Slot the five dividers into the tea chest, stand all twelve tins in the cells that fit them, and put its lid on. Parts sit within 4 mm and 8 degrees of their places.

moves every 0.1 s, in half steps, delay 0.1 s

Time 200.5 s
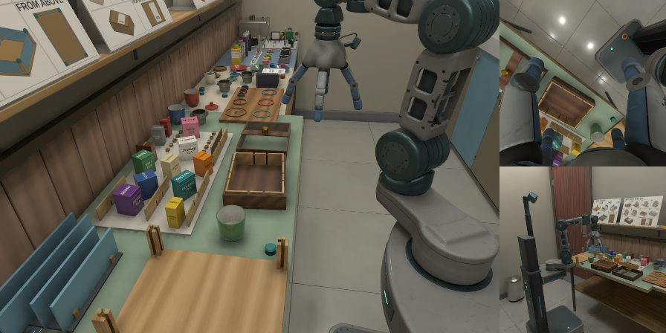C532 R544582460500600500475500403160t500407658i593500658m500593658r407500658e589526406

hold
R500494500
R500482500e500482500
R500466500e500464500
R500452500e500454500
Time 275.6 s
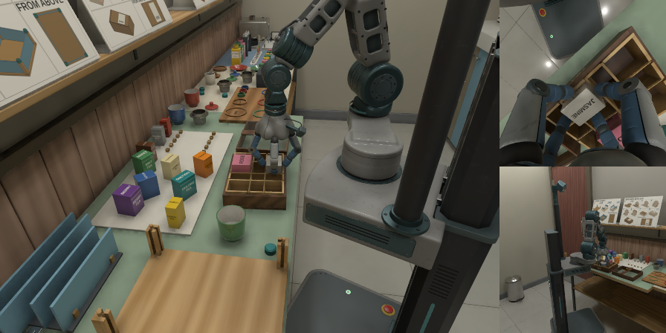C532 R514630463500600501400500507052t500465656i542500657m500536656r458500657e560510468

R500496500t500496501i498500500m500504501r502500500
R500474500t500499501
R494450501500502500500
R475434504500504502500
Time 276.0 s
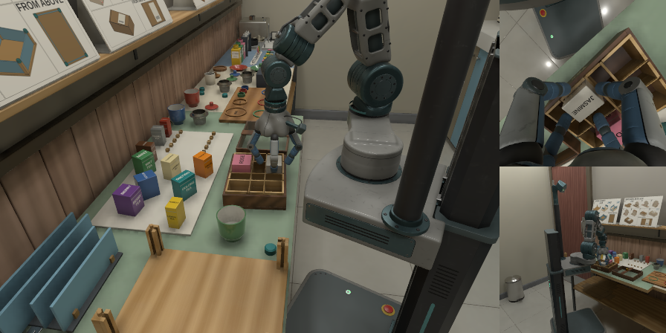C532 R514625463500600501400500507060t500460657i540500657m500540657r459500657e565508468

R450434506501506504500
R423452510501510506500
R405474511501514508500
R396492513500514510500
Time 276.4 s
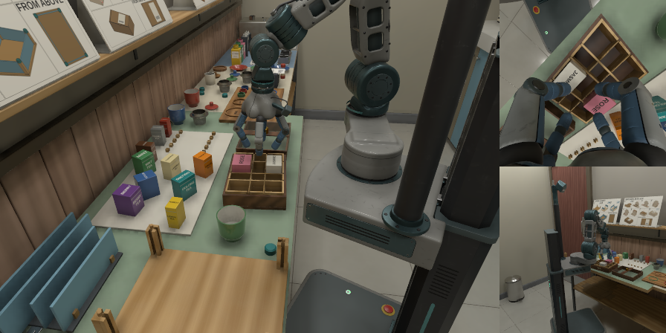C532 R499614465495600501401495514060t500460657i540500657m500540657r460500657e561508469

R394502513502514511500
R396506513502514512500
R396508513500514512500
R396508513500514512500
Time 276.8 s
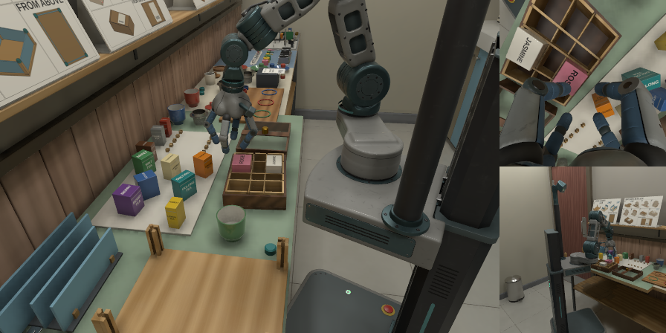C532 R477615468488599502404488524060t500460657i540500657m500540657r460500657e545512470

R394510513500514512500
R394510513500514512500e433532501
R396508513500514512500
R398508514500514514500
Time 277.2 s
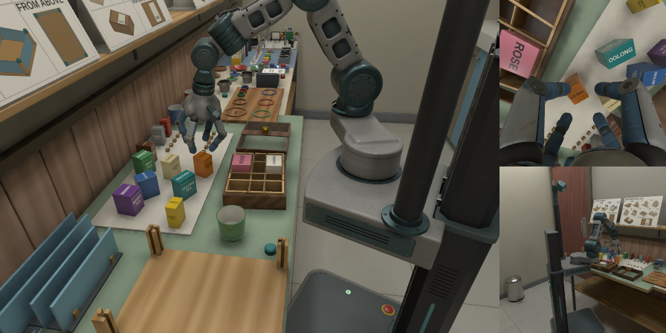C532 R457617471482598503407482533060t500460657i540500657m500540657r460500657e533516470

R394508513498514514500
R394508513498514512500
R396508513498514512500
R399510512498514512500
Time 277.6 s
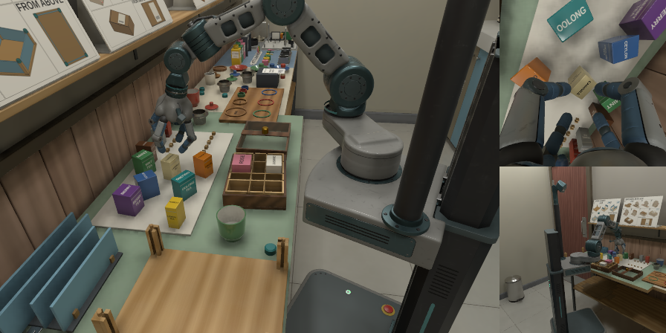C532 R434618474475597504413476543060t500460657i540500657m500540657r460500657e518524470

R403508512498512512500
R419506511498510512500
R440504508500508510500
R467502505
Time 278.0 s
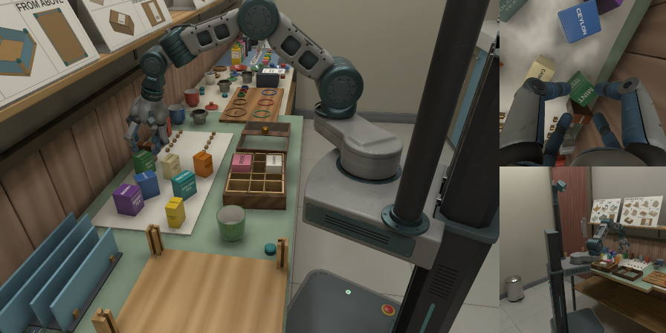C532 R415620476469595505419471551060t500460657i540500657m500540657r460500657e504531470

hold
hold
hold
R500512498499502496500
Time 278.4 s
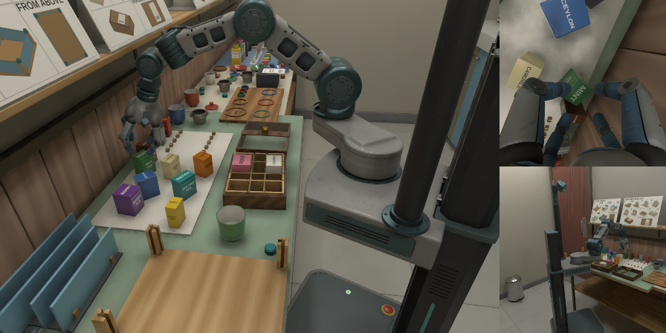C532 R413620477467594506420469551060t500460657i540500657m500540657r460500657e501533469

R500524498496502489500
R498530500496500485500e471532503
R498530502497500483500e469530501
R500530500498500486500e470524497
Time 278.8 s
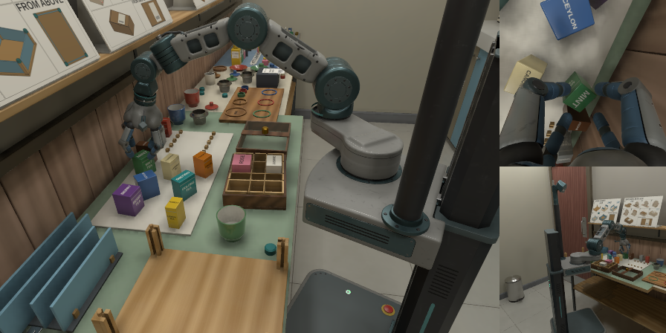C532 R413626477477597503418479553060t500460657i540500657m500540657r460500657e496538470

R496526499500500490500t500506500i495500500m500495500r506500500e472524497
R498518500499500492500t500512500i489500500m500489500r512500500
R500514502499500494500t500512500m500489500r512500500
Rt500505500i491500500m500494500r505500500
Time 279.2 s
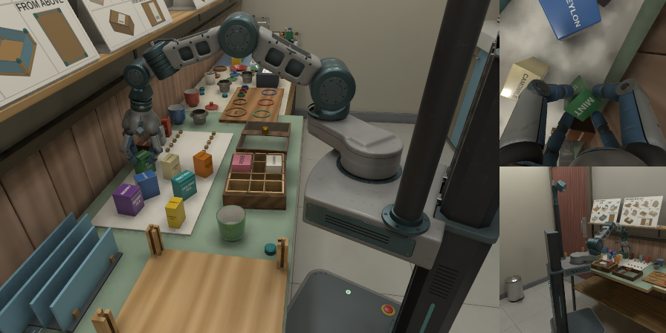C532 R413630477483598503417484553046t500468657i534500657m500533657r467500658e492542469

Ri499500500m500500501
Rt500504498i495500498m500495498r508500497
Rt500508497i489500496m500489496r513500495
R500500500t500510496i485500494m500485494r516500494
R502486500501500506500
R506468499502500514500m500487495
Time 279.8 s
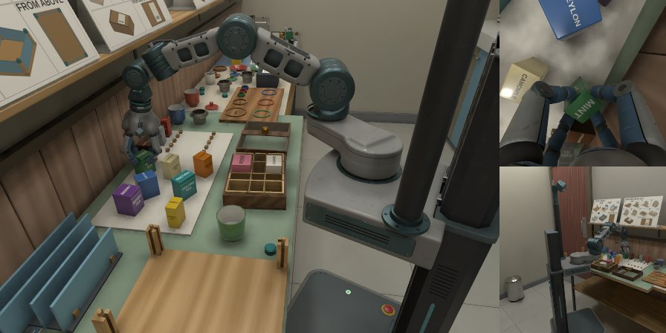C532 R413630476484599503416485553040t500471657i532500657m500530657r468500658e491542469

R511448498503500521500
R515436496504498523500t500508497
R525426486503494509500
R536426476499488492500
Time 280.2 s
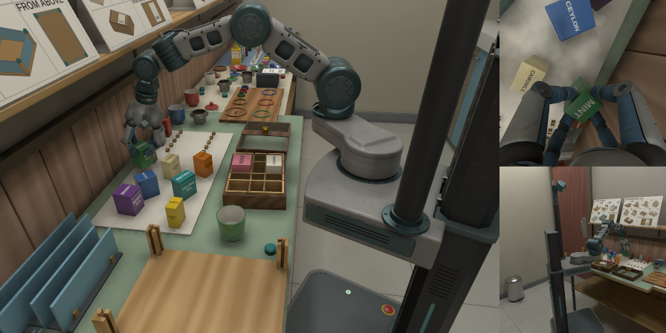C532 R414621476470595505419472552040t500471657i532500657m500530657r468500658e501534469

R550450466497484479500
R565478462496480473500
R580494458499480482500
R590500458499482492500
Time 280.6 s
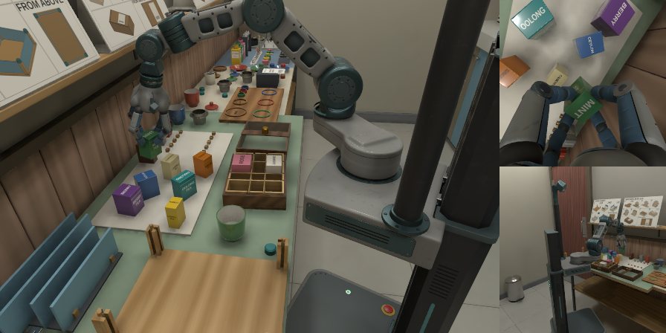C532 R425610469480598501411482543040t500471657i532500657m500530657r468500658e507527468

R598500459498484498500
R597500463498486498500e579472499
R597500465500486498500
R599500466500486498500
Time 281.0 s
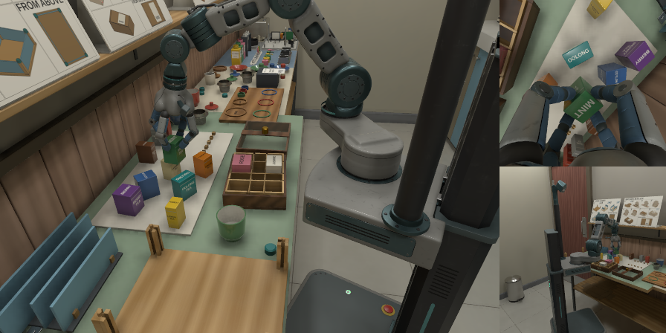C532 R448610460483599499406484530040t500471657i532500657m500530657r468500658e527518466

R599500466498488498500
R599500468498490498500
R598500470500490498500
R598500470500490498500
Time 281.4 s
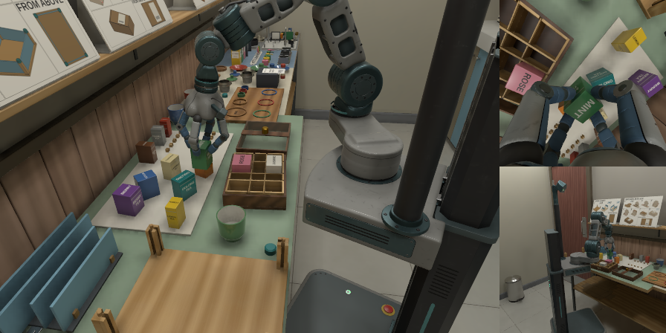C532 R469610452483599497404484522040t500471657i532500657m500530657r468500658e545511466

R598500470498490498500
R598502472498490498500
R600504472500492498500
R598506470500492498500
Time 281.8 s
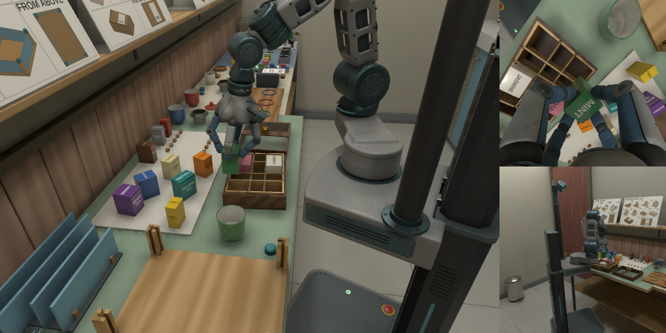C532 R487610447483599496403484516040t500471657i532500657m500530657r468500658e557508467

R592510473498492498500
R583516475498492498500e554496505
R564524482500494498500
R543526487500496498500
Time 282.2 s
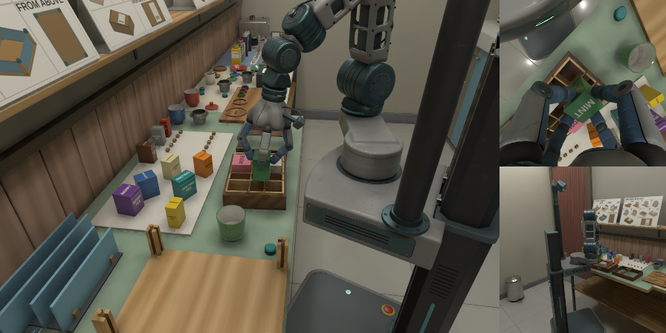C532 R507613441484599495402484510040t500471657i532500657m500530657r468500658e571507469

R517516495
R504504499
hold
R500500500
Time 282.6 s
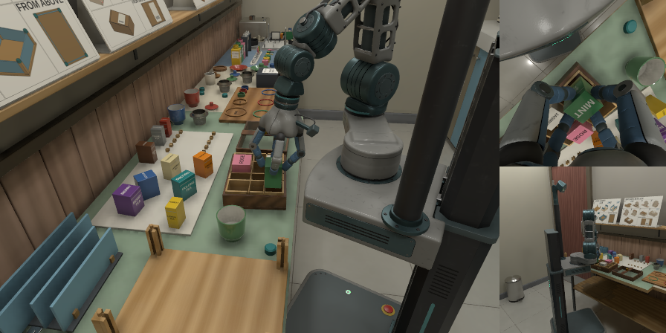C532 R513616439484599495402485508040t500471657i532500657m500530657r468500658e573507468

hold
R500504500502500498500
R500508500
R498512498
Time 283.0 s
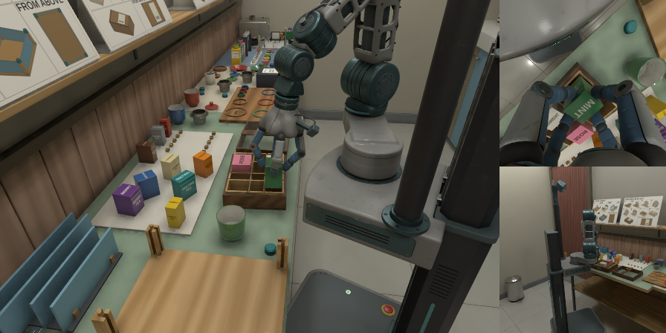C532 R513617439485599496401485508040t500471657i532500657m500530657r468500658e572507468

R500516500
R500520500
R500522500
R502526500
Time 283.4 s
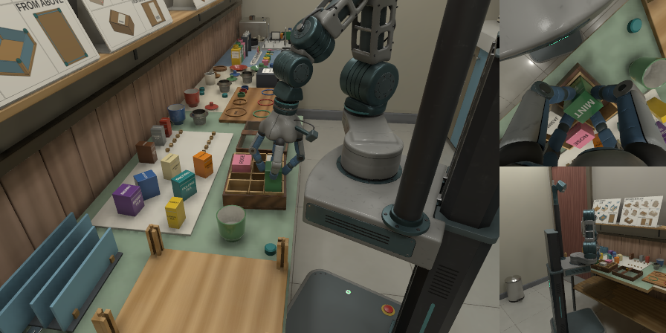C532 R513620439485599496401486508040t500471657i532500657m500530657r468500658e569507467

R502528500
R500526500
R500522500m499487494
R500514500
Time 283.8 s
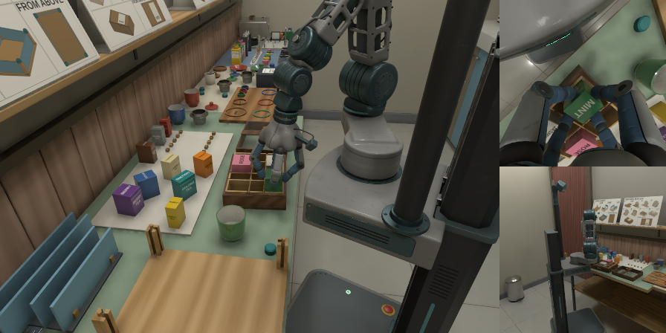C532 R513626439485599496401486508040t500471657i532500657m500530657r468500658e565508464

R500510500
hold
hold
Rm499487495
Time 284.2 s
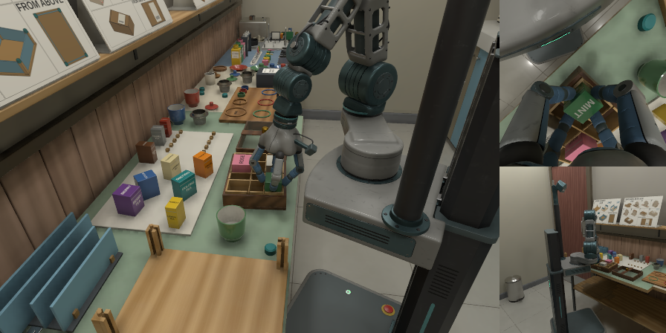C532 R513629439485599496401486508040t500471657i532500657m500530657r468500658e562508463

hold
R500500500t500506498i489500496m499490497r512500496
R500502500t500502500i496500499m500497499r504500499
R500504500t500499500i501500500m500501500r499500500
R500504500t500497500i503500500m500503500r497500500
Rt500495500i505500500m500505500r495500500
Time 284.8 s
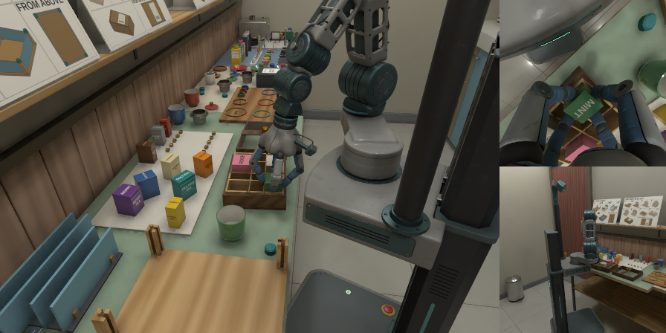C532 R513629439485599496401486508042t500470658i533500657m500531657r467500658e562508463

Rt500493500i506500500m500506500r495500500
Rt500495500i503500500r497500500
R500496500m500502500
R498476500502498500500i499500500
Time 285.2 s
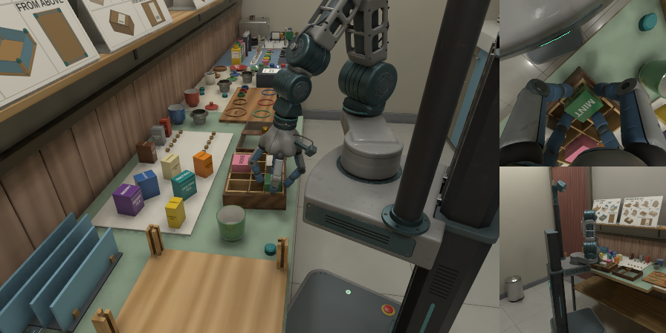C532 R513629439485599496401486508054t500463658i538500658m500537657r462500658e562508463

R490456496502492500500
R466446486504478499500
R439448478507464497500
R418468470509450495500
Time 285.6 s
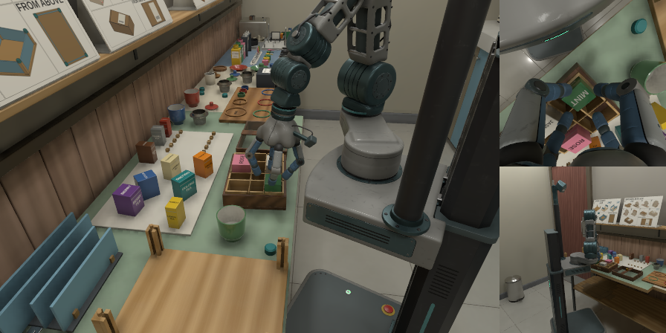C532 R510621438485599496401485500056t500463657i538500657m500537657r462500658e565507466

R409488465509442495500
R405502464509440495500
R405510464509440495500
R405514464507440495500
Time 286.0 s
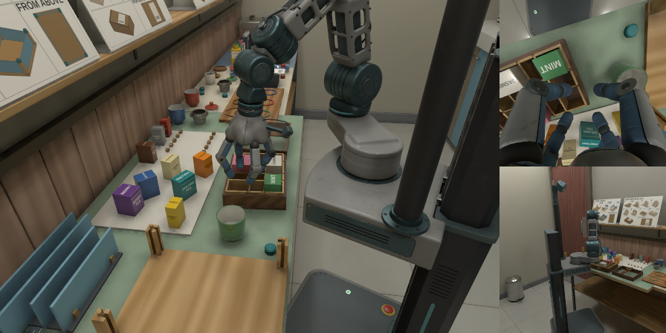C532 R489618430491600498411491455056t500463657i538500657m500537657r462500658e542510459

R405514464505440497500
R404512466505440497500
R406512466505440497500e413540461
R409512465505442497500e419542462
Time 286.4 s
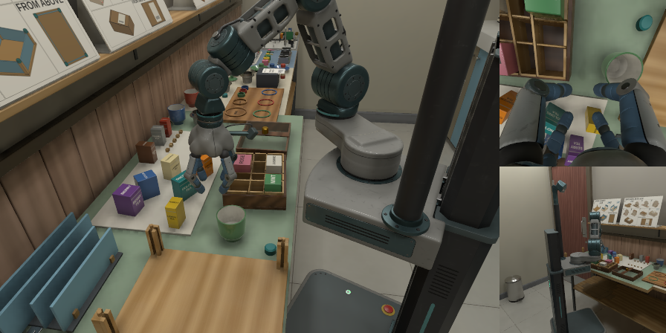C532 R468620423497600499440497420056t500463657i537500657m500537657r462500658e522518450

R414512468503444496500
R428510472502454498500
R446508481500466500500
R473504490500482500500
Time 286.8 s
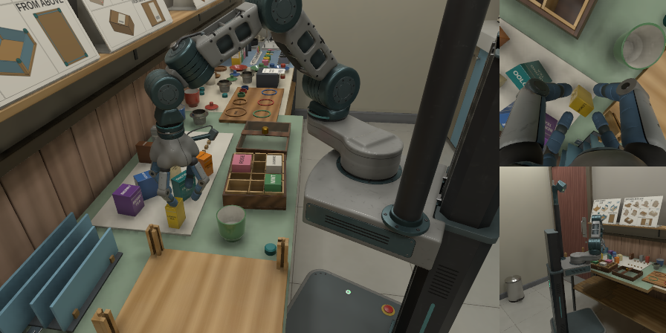C532 R453623417500600500471500404056t500463657i537500657m500537657r462500658e510524445

R492500497
R498500500
R500500500500500502500
hold
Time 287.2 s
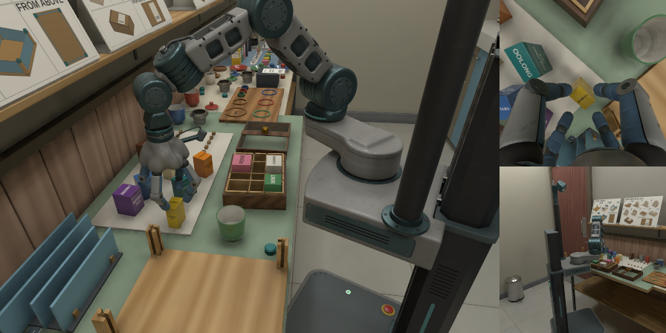C532 R449623415500600500479500402056t500463657i537500657m500537657r462500658e507525444

R500502500
R500512502
R502526502
R502530502
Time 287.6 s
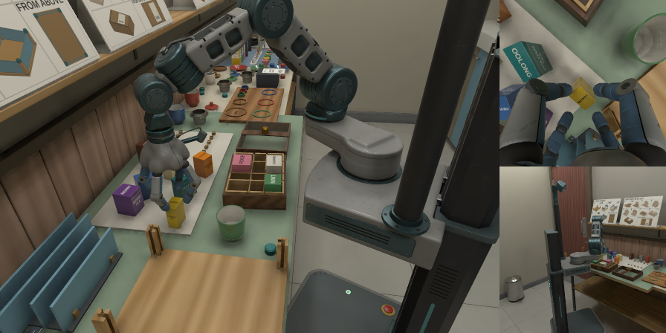C532 R449625416500600500479500402056t500463657i537500657m500537657r462500658e506526443

R500524500t500506500i494500500m500495500r507500499
R500518500t500512500i488500500m500489500r513500499
R500514500t500512500i488500500m500489500r513500500
Rt500512500i488500500m500489500r512500500
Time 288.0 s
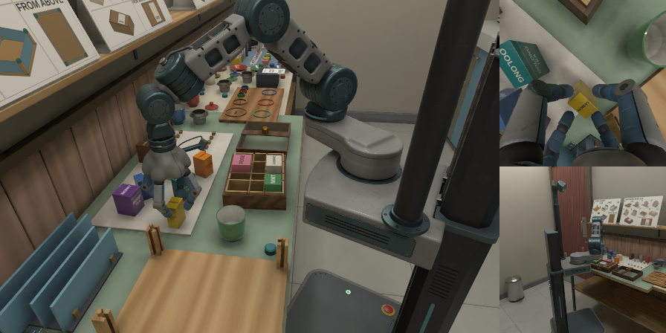C532 R449630416500600500479500402046t500468658i533500658m500533657r468500657e505528443

Rt500502499i498500499m500497499r501500499
Rt500504497i496500497m500491496r503500497
Rt500507495i492500495m500485493r507500495
R502500502500502500500t500509495i491500495m500485493r508500495
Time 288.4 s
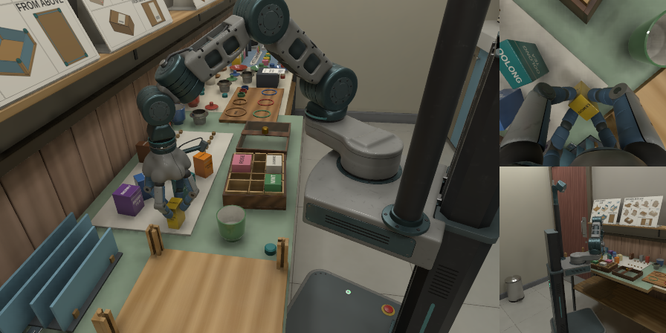C532 R449630416500600500479500402040t500472658i525500657m500531658r476500656e505528443

R502488512500512500500t500509496r506500497
R504472525500524500500i493500497
R509464544500540500500i494500497
R517464556500552500500
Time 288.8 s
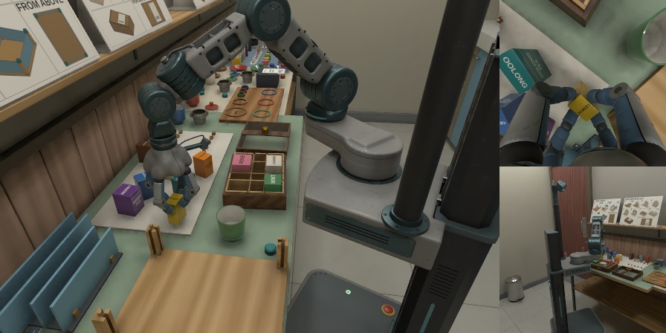C532 R450628418500600500470500405039t500472657i523500655m500530657r478500655e506526444

R532464562500560500500
R548466563500564500500
R567468560500562500500
R580470554500560500500
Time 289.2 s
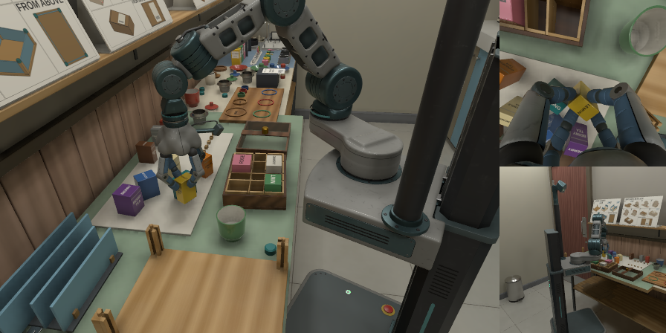C532 R458620433499600500429500430039t500472657i523500655m500530657r478500655e520518455

R590472545500554500500
R595474538500548498500
R598478532498544498500
R599480528498540498500
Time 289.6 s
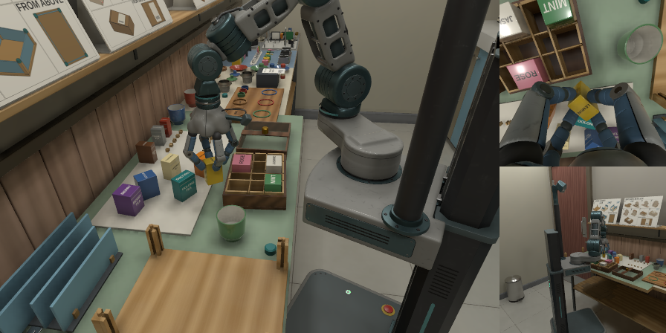C532 R475614441499600500409499459039t500472657i523500655m500530657r478500655e534512461

R601482527500538498500
R601486525500536498500
R598488522498534498500
R590492519498530498500e588494517
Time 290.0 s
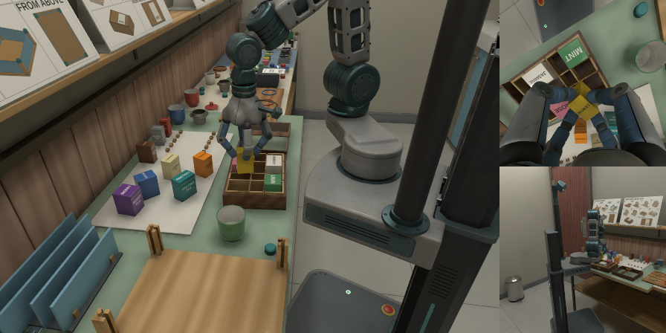C532 R496611447498600500401498488039t500472657i523500655m500530657r478500655e555507467

R573498514500524498500
R555504509500516498500
R526506504
R508502501498502498500i495501498m500485494r505501498
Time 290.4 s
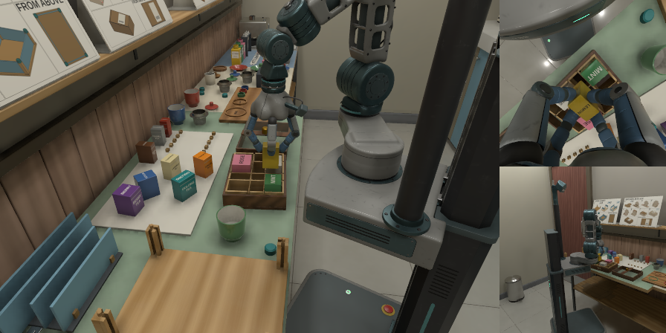C532 R513610451499600500400499507039t500472657i523500655m500530657r478500655e572506470

hold
hold
R500504502502500498500
R502510500
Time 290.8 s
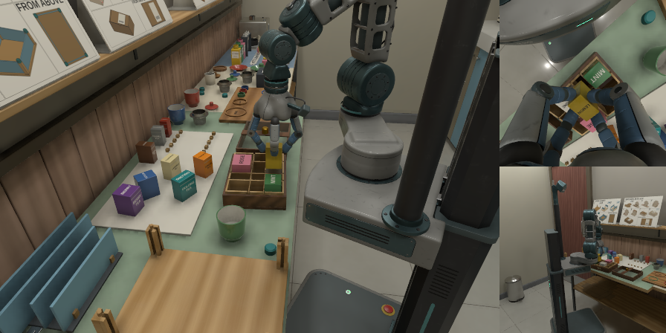C532 R514610451499600500400499508039t500472657i523500655m500530657r478500655e571506470

R502514498502498498500
R500518500
R500522500
R500524500
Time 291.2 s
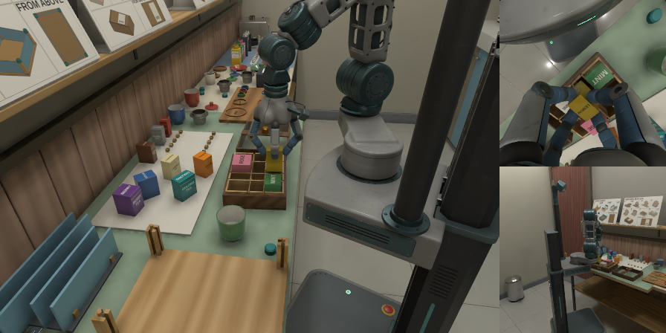C532 R514614451500600501400500507039t500472657i523500655m500530657r478500655e568507469

R500526500
R500530500
R500528500i495501498r505501498
R500524500i495501498r505501498
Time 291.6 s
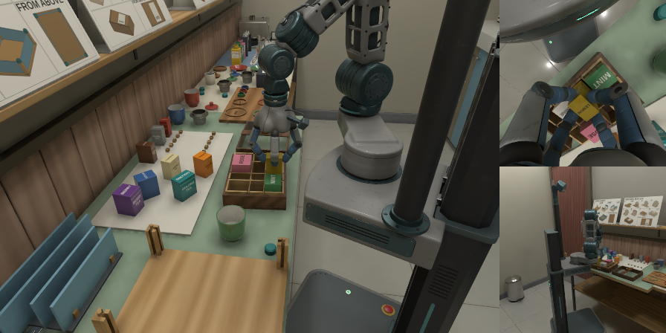C532 R514619451501600501400500507039t500472657i523500655m500530657r478500655e565507468

R502516500i495501498r505501498
R500510500i495501498r505501498
Ri495501498r505501498
R500502500i495501498r505501498
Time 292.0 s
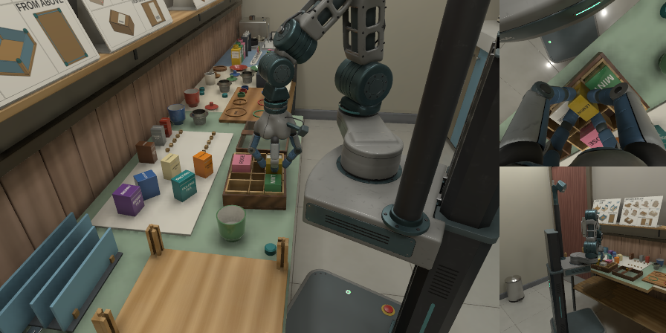C532 R514623451500600501400500507039t500472657i523500655m500530657r478500655e562507467

Ri495501498m501484493r504501498
Ri495502498r504501498
Rt500506498i496501499m500488495r503501499
R500502500t500502500i499500500m500496499r501500500
R500504500t500499500i501500500m500501500r499500500
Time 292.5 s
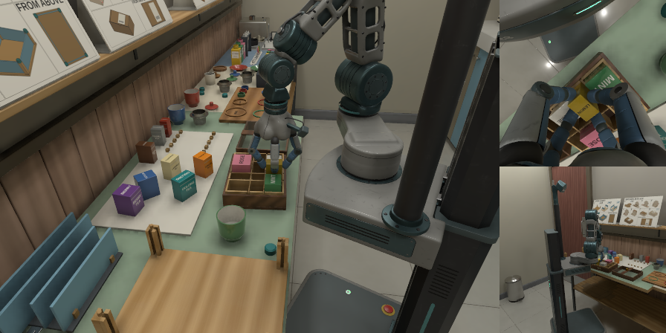C532 R514624451500600501400500507039t500472657i523500656m500531657r478500655e562507467

R500504500t500497500i503500500m500503500r497500500
Rt500495500i505500500m500505500r495500500
Rt500494500i509500501m500506500r491500501
Rt500496500i508500501m500502500r491500502
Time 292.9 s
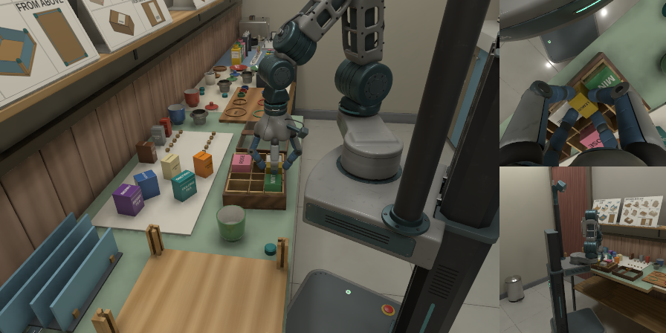C532 R514624451500600501400500507046t500469657i526500656m500534657r475500655e561508467

Rt500495500i509500501m500503500r490500502
Ri507500501r492500501
Rr495500501
hold
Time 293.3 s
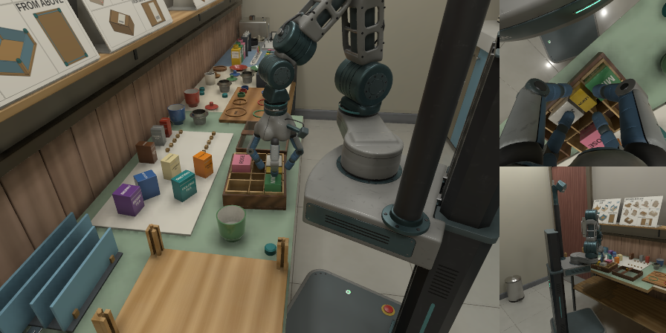C532 R514624451500600501400500507056t500462657i536500657m500538657r464500657e561507467

hold
Rr499500500
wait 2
R482490513500492502500t500501500i498500500m500498500r503500500
R461482528501482506500t500505499i493500498m500493498r508500498
R440484543501472506500t500501500i498500500m500498500r502500500
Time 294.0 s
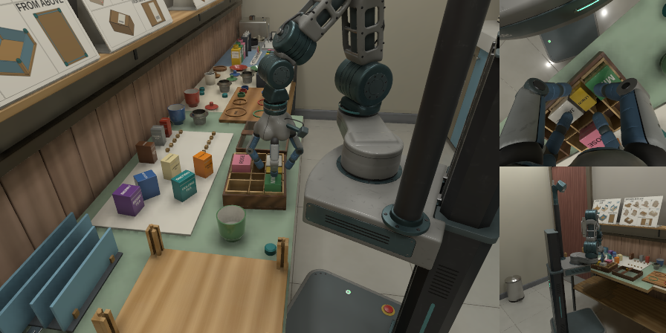C532 R511623453499600501400499503056t500462657i537500657m500538657r463500657e561507468

R426490553503464509500t500505499i493500498m500493498r506500498
R417494559505460509500t500501500i499500500m500500501r501500500
R417496561507458509500t500504499i494500499m500494499r506500499
R415496563506458511500t500500501i500500501m500500501r500500501
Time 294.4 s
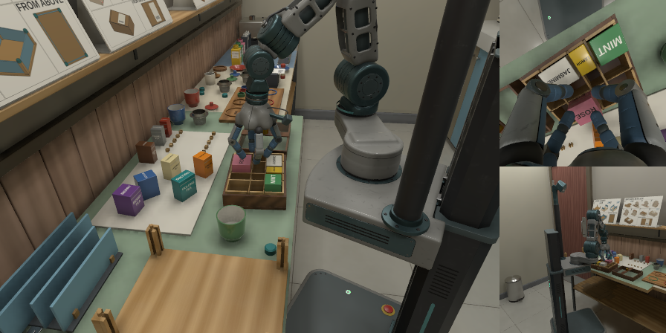C532 R495621464493600502403494475048t500466657i532500656m500533657r468500656e553509469

R415496563506458511500t500504499i494500499m500494498r505500499
R415498563509458510500t500499501i504500501m500503501r496500501
R415498561509458510500
R415498561508460511500e458524521
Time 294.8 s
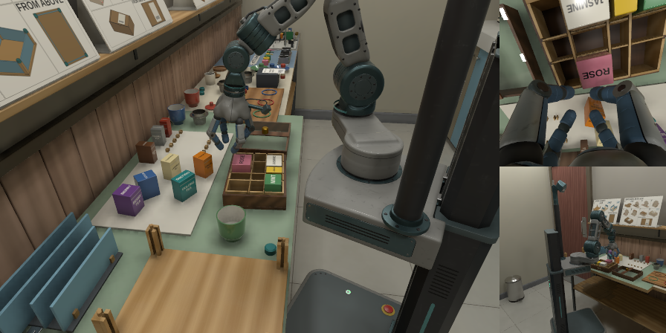C532 R479620476487599503414490449042t500468657i529500656m500530656r470500656e544511472

R415498561510460512500i502500501r498500501
R415498561511460510500
R413496561513458510500
R415498561513458510500
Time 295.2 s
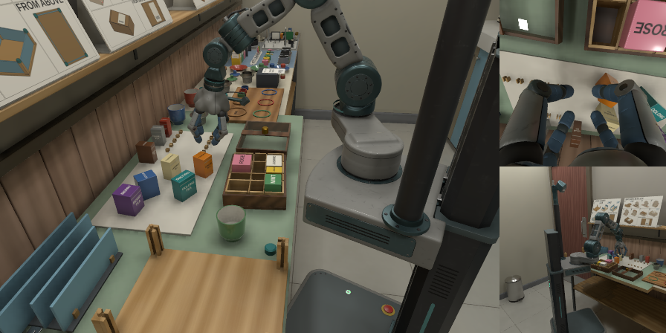C532 R461620489479598503434489425048t500466657i534500657m500534657r466500657e534516477

R417496561513460510500
R413498561514462511500
R413498561514460511500
R415498561515460509500
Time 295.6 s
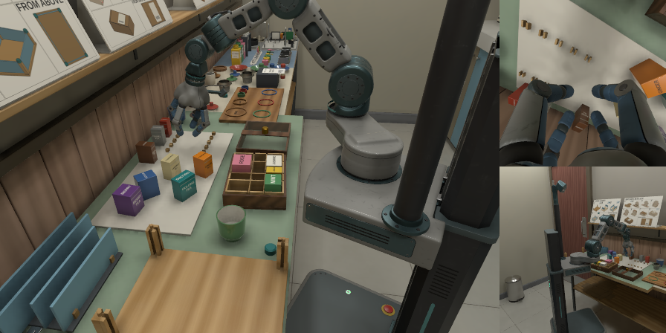C532 R442619503472596505461493408048t500466657i534500658m500534657r466500658e522523483

R415498561517462509500
R415498559516462511500e453552529
R420500554516464511500
R436504546513470508500
